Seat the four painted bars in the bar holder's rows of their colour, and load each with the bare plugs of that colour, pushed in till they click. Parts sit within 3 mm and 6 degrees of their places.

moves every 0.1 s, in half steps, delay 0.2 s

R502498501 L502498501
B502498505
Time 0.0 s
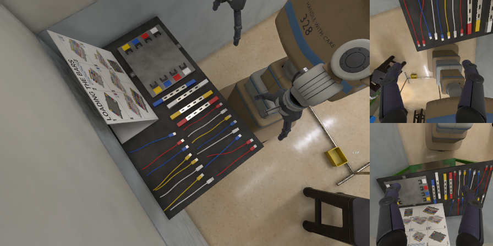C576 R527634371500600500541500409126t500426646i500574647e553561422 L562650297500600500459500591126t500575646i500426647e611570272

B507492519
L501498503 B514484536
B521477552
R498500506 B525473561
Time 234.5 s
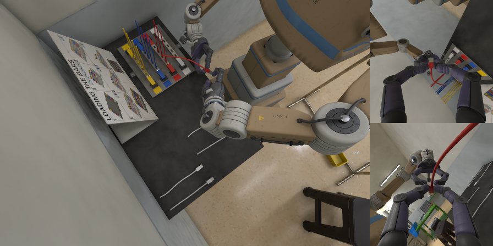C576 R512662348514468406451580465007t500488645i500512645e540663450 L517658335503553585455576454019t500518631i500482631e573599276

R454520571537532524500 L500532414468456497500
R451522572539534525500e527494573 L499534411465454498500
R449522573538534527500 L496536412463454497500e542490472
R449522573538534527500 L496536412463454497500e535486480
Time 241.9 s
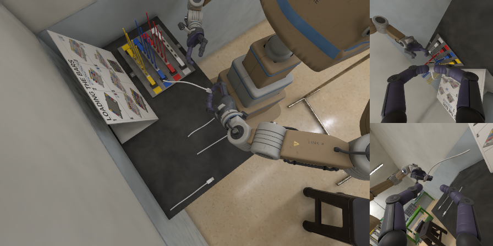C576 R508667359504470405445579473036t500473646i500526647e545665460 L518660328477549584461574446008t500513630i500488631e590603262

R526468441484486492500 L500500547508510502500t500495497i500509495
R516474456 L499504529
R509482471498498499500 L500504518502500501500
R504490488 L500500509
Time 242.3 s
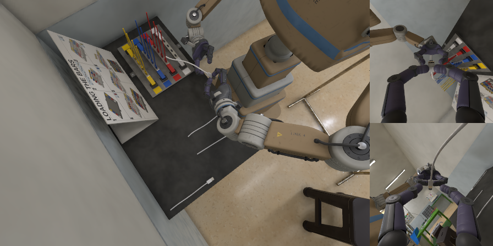C576 R513662348512457411454577456036t500473646i500526647e540663449 L518659338484541590454577456008t500513630i500488631e585606266

L502498505
hold
hold
hold
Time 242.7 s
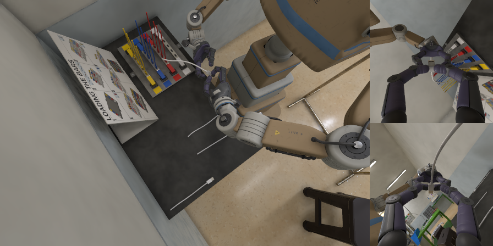C576 R514660345512457411454577456036t500473646i500526647e540663446 L517659340484541590454578457008t500513630i500488631e584607267

hold
hold
hold
hold
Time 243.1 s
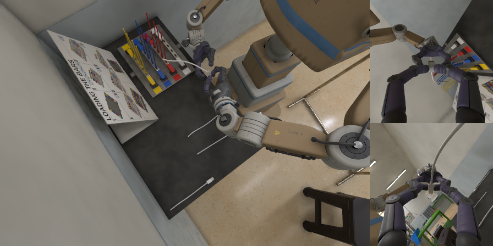C576 R514660345512457411454578457036t500473646i500526647e540663446 L517659340484541590454578457008t500513630i500488631e584607267

hold
R503494495503494504500t500506500i500494500
R503490490506488505500
R501490489508488506500t500506500i500494500
R502492492506490505500t500506500i500494500
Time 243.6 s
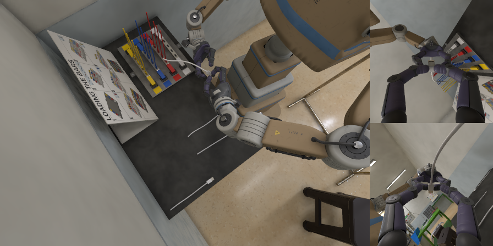C576 R514660344515458410454577456031t500476646i500524647e537662445 L518659340484541590454578457008t500513630i500488631e584607267

R504494497504494505500t500506500i500494500
Rt500506500i500494500
Rt500506500i500494500
Rt500506500i500494500
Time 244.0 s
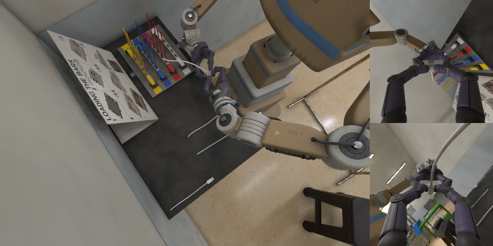C576 R514659342521462410454578457018t500483646i500518647e534660444 L517659340484541590454578457008t500513630i500488631e584607267

Rt500500499i500494500
Rt500506498i500492497
Rt500516492i500478489
Rt500526486i500467479
